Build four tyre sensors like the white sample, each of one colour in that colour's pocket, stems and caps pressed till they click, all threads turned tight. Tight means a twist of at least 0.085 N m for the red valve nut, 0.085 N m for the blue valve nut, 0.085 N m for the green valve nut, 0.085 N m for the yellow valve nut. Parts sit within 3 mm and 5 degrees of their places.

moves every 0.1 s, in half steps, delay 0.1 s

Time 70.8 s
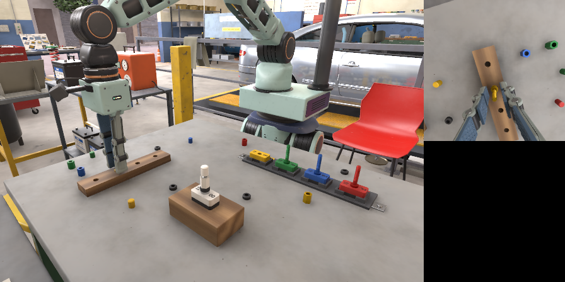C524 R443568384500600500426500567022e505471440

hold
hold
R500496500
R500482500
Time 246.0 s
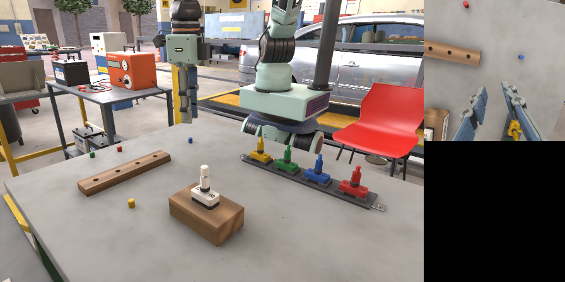C524 R484548410500600501527499596032e552441451

R396514519498446501500
R396514519498446501500
R399516519500448503500
R399520519500448503500
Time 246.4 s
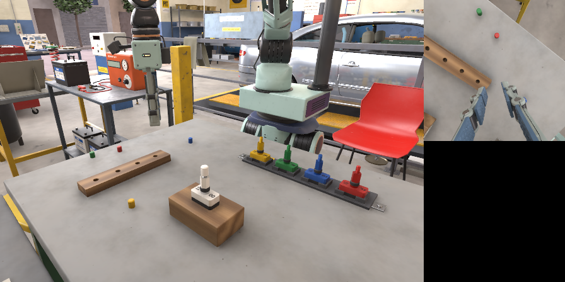C524 R461551415501600501486500599032e535447446

R401528518498446501500
R408538518498446501500
R428550512498448501500
R450558508498450501500e452538496
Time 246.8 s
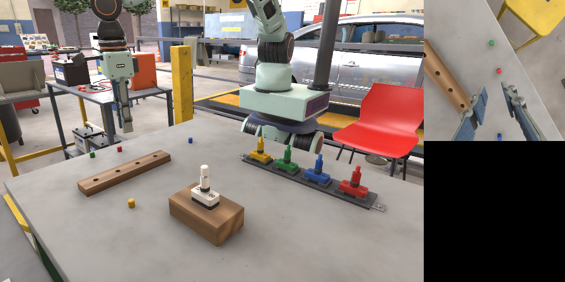C524 R437558419501600501444499583032e516456445

R474558502500464503500
R490552500500480503500
R500538500
R501528502498498501500
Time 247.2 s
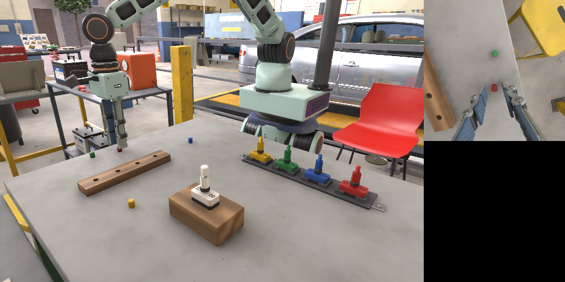C524 R432569420500600501427499568032e508463444

R502514499
hold
hold
hold
R500500500500500500468
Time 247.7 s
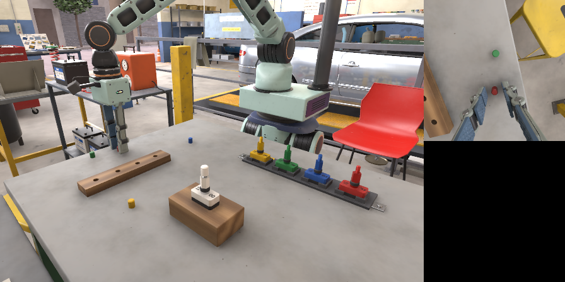C524 R432573420500600500426500567032e507464444

hold
hold
hold
hold
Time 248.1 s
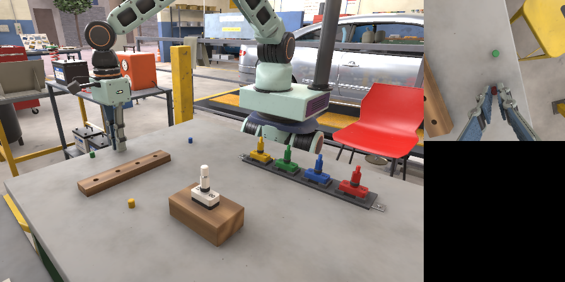C524 R432573420500600500426500567012e507464444

hold
R500496500
R500480500
R504460499
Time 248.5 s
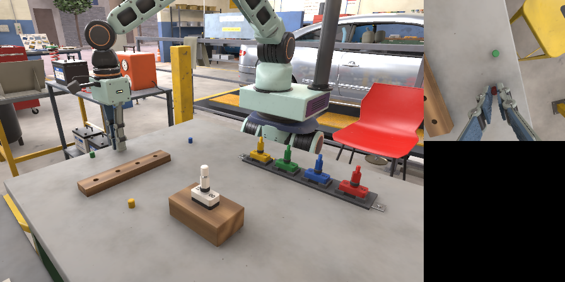C524 R432573420500600500426500567011e507464444

R523444490
R544438482
R569442472
R587454466e571458501
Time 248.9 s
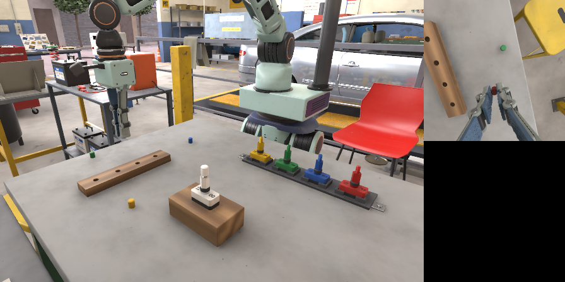C524 R439560417499600500426499567011e513458446

R598468460
R600478459
R600482459
R601484458
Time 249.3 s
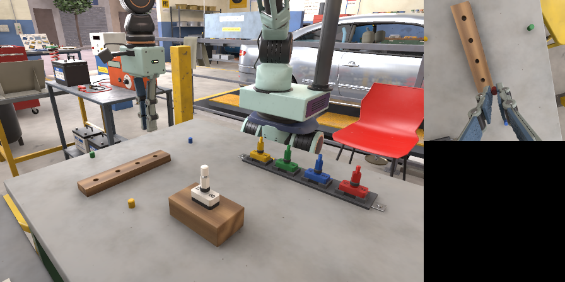C524 R460553409499600500426499567011e529448447

R600486459
R600488459
R601488461e554484509
R601486461e554486509
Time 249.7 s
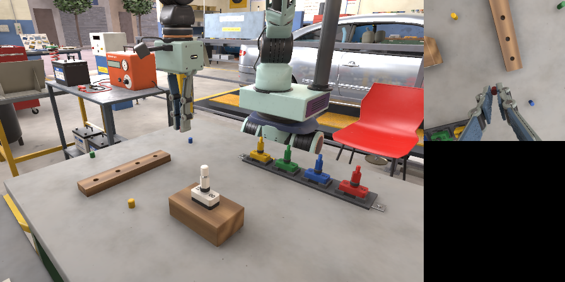C524 R482550399499600500426499567011e542443450

R601484458
R600486459
R601486458
R601486458
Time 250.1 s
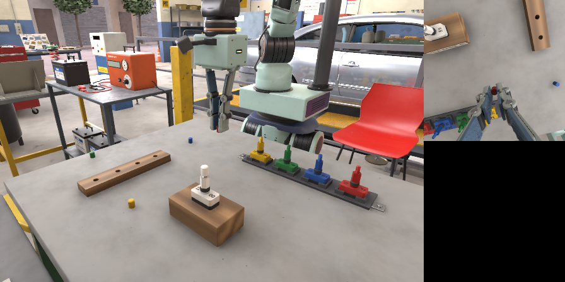C524 R502547392499600500426499568011e553440453

R601486458
R600486459
R602486460e542506498
R602486460
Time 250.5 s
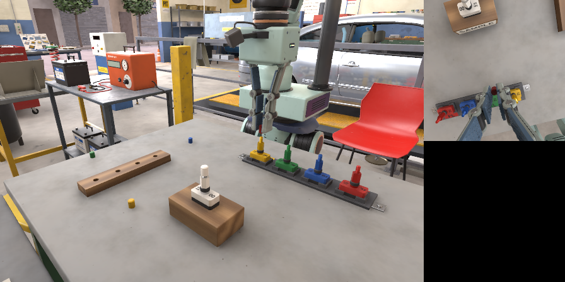C524 R527544381499600500426499568011e561439454

R601488458
R600490459
R598496460
R598502460
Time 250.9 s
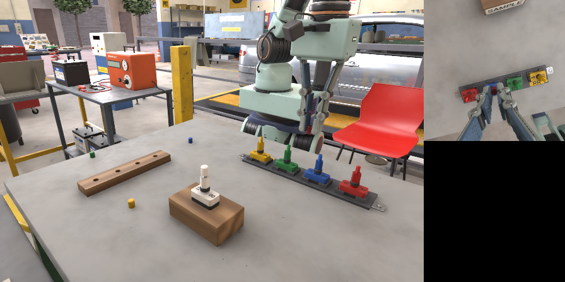C524 R549541372499600500426499568011e569441453

R586516464
R571530471
R547542479
R527546489e519520483
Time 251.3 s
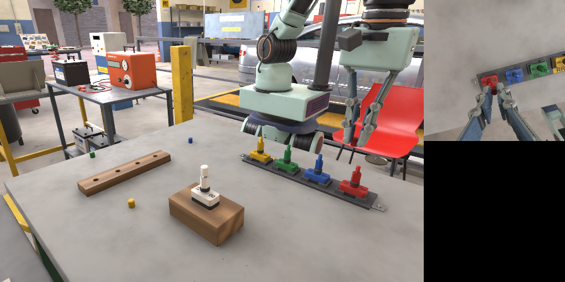C524 R566546365499600500426499567011e576447448

R510540497
R502528499
R499514498
hold
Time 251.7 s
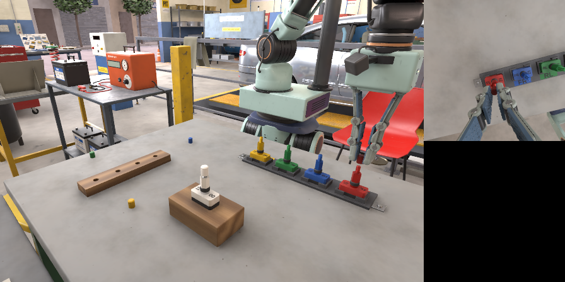C524 R569553364500600500426500567011e579450445

hold
hold
R498502501
R500506500
R500514500
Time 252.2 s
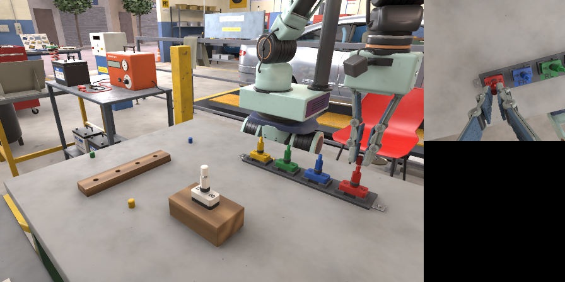C524 R568554365500600500426500567011e579450445

R500520500
R500520500
R500514500
R500510500
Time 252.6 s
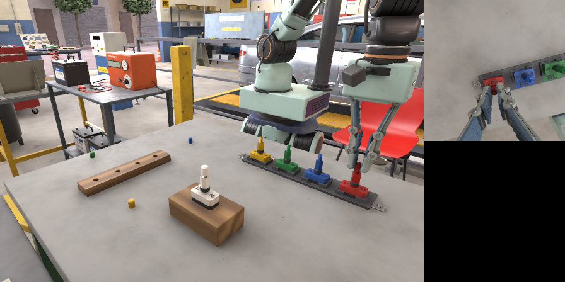C524 R568557365500600500426500567011e580451444

R500514500
hold
R500510500
R500500500
R500490500
